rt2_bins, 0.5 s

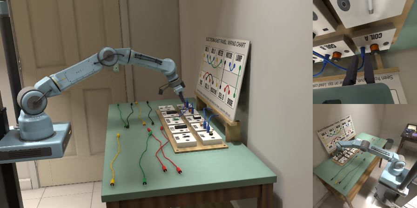R 794 193 883, 37 1 -93, 0 100 1, 16. Base. Camera 468 -1476 1304, 10 96 -25, 99 -12 -6

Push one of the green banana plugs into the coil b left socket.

0 88 129 158 127 178 88 179 128 128 128
